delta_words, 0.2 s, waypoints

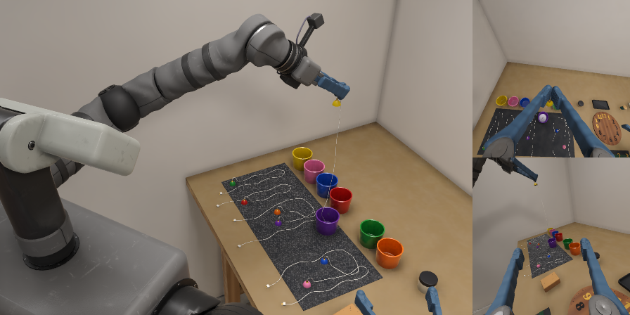R 276 758 543, -8 7 99, 99 6 8, 124. L 215 523 923, 74 62 27, 35 0 -94, 0. Camera 966, -2 61 80, 100 4 0

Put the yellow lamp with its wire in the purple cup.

L down 11 near 1 open 1
